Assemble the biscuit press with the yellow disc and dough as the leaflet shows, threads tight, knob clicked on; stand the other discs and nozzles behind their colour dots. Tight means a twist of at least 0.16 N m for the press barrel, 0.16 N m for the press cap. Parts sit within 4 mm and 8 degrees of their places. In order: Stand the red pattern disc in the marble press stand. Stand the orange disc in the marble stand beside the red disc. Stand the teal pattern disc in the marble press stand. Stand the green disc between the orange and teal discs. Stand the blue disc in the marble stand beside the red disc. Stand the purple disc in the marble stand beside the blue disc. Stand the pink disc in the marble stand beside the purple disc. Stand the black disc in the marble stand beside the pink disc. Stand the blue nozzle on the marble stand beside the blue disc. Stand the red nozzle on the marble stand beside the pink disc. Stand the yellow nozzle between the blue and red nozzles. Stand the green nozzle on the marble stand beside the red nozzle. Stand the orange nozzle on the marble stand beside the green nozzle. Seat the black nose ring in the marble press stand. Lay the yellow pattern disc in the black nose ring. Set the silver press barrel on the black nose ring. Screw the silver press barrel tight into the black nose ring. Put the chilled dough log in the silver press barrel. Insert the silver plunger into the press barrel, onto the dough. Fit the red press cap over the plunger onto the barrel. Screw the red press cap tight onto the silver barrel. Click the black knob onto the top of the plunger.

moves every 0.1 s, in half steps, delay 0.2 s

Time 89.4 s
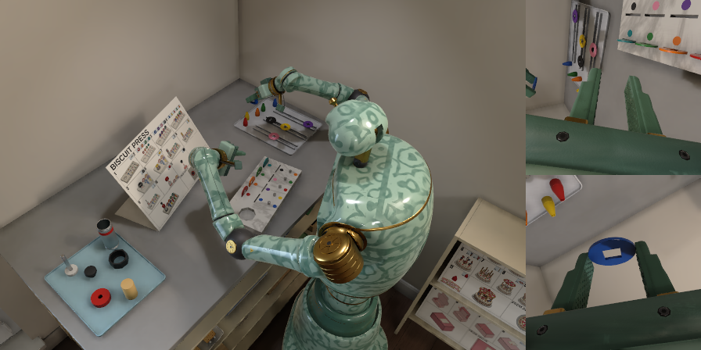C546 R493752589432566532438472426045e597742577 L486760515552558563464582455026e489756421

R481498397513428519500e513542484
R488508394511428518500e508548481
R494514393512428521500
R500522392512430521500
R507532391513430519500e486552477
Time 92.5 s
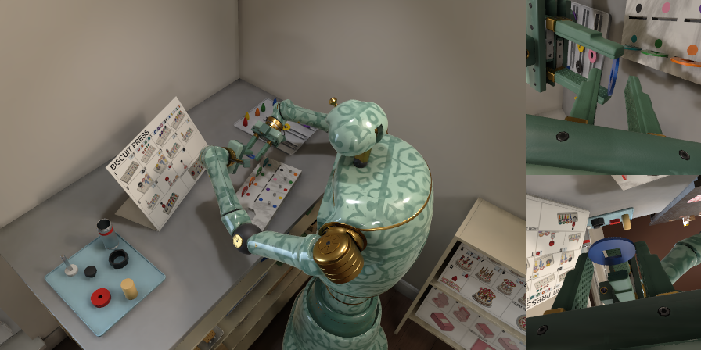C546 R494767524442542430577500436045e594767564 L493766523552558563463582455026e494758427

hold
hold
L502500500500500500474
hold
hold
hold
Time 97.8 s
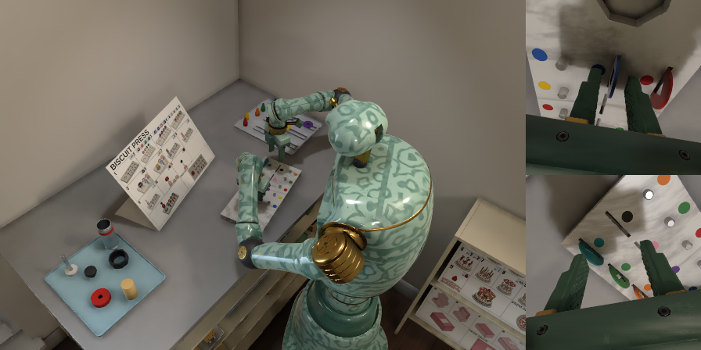C546 R519782540499600500551500414055e580741577 L500795500512597522411501546026e498768420

R480512570513572517500 L483444513503468476500e484472509
R481512578515578519500 L478458518503456466500e488480508
R481512580515580519500 L473470521504450460500e493488503
R482512580515582519500 L471478523504450458500e496496501
R482512580515582519500 L469478523504448458500e498498500
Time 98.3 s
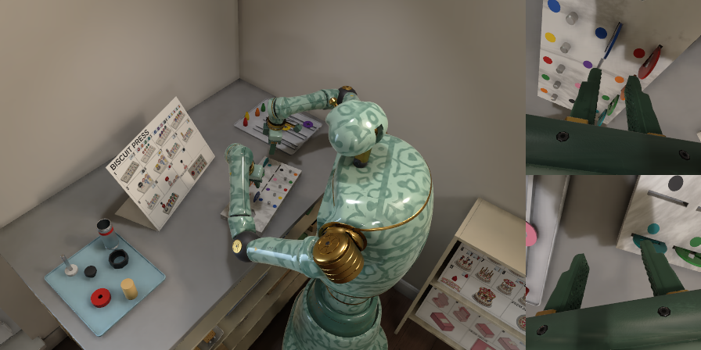C546 R514785557490599513494513401055e585739577 L496783503524593529404517523026e493761422

R482512580515582519500 L469478523504448460500e498500498
R482512580515582519500 L469478525504448460500e500502498
R485512579517582520500 L469478525504448458500e500504498
R487512579517582520500 L467478524504448458500e503506496
R487512577515580519500 L465478524504448460500
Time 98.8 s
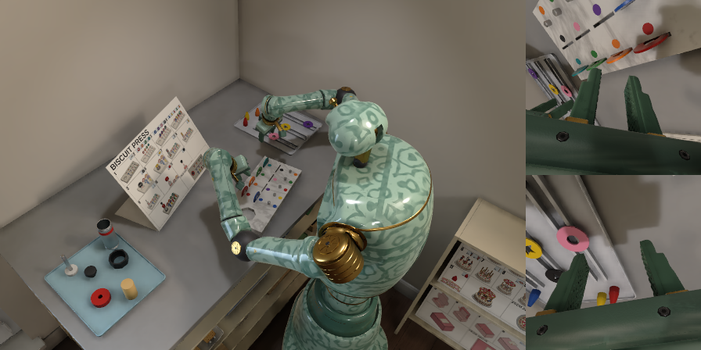C546 R509788578492594533426517435055e584740577 L488777510539579547417553481026e493761422

R487512577515580517500 L467478524504448460500
R488512573515580517500 L467478524503450462500
R489510569515576517500 L468480520503454466500
R491508555513560515500 L475484515503464474500
R495504538510542510500 L484488509503476482500
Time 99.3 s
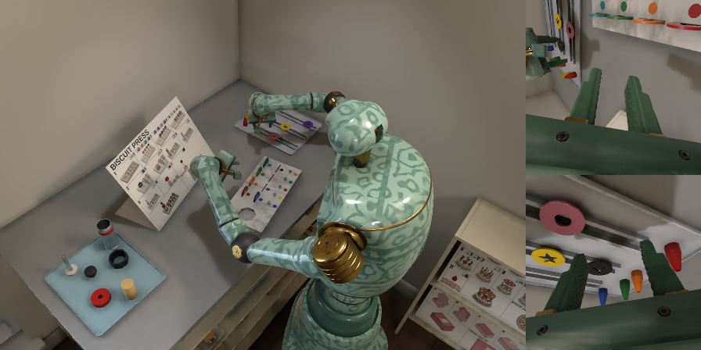C546 R506792596506589545400508496055e575744575 L480772516540564566454576454026e493762422

R499502518505522505500 L493494505502486490500
hold
hold
hold
hold
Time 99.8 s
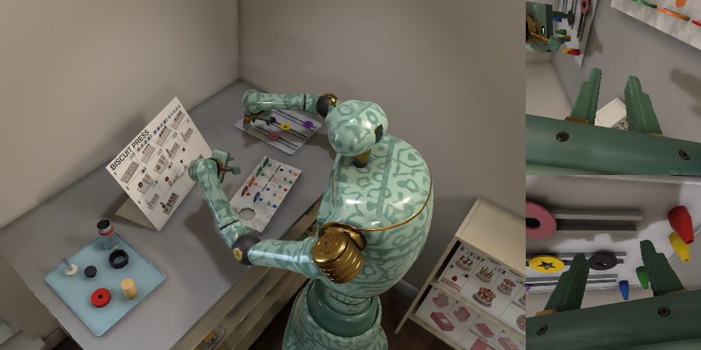C546 R505793605515587547404500529055e569745573 L476770518535558574476582448026e494763421

B500502491
B501506475
B503510458
B504514445
B504516436
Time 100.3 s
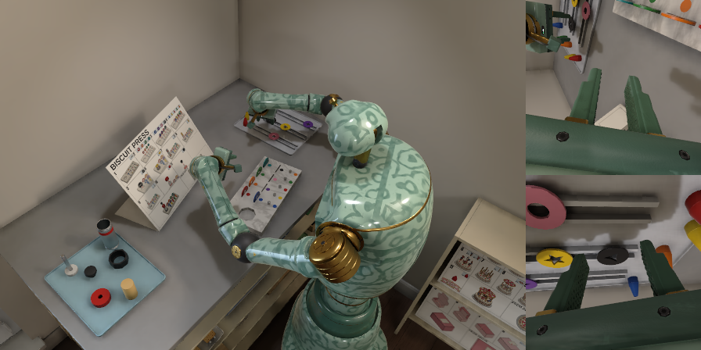C546 R512793608517587547406500534055e573745572 L479770522538558572473582449026e493763423

B504516433
B504516434
B504514443
B503511455
B502507472
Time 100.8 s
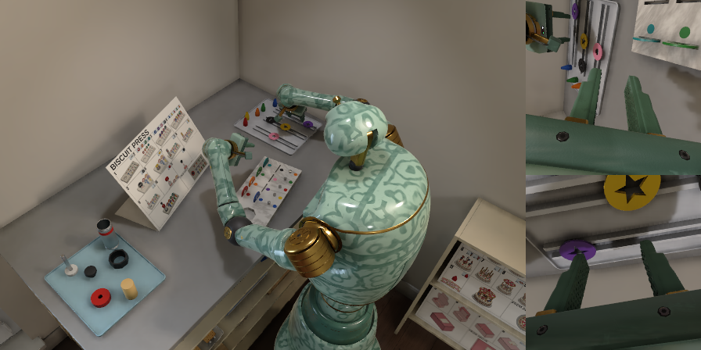C546 R547793613527587542416500554055e598745566 L496770538553558562462582457026e487763438

B501503488
hold
hold
R502516498
R503532496
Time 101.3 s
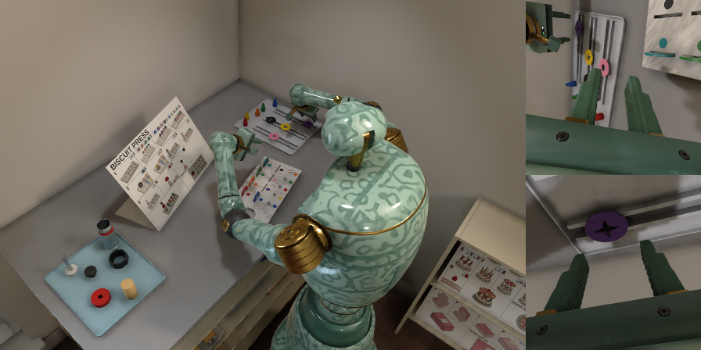C546 R558793614530587540420500560055e607745561 L501770542558558558459582459026e485763444

R503540496
R502534498
R500518498
R500506498
hold
